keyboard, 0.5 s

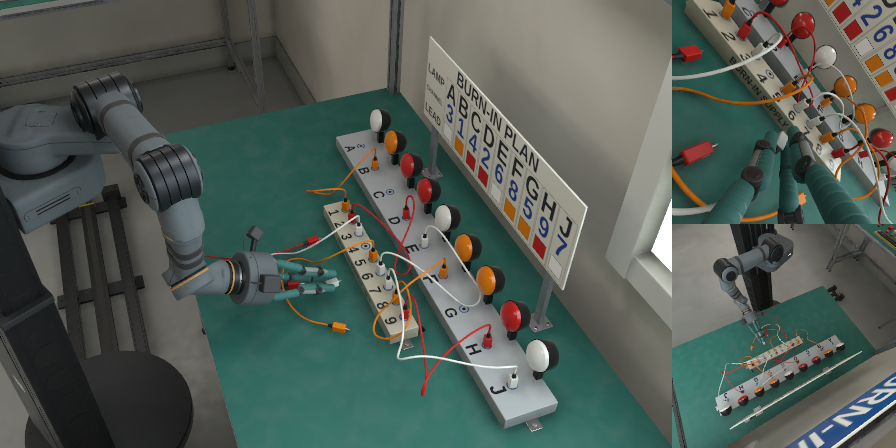R -36 1089 1006, 82 44 36, 38 -90 21, 17. Base. Camera 1945, -1 68 73, 100 2 0

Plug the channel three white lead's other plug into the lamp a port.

> a33 r105 w56 k23 q25 x9
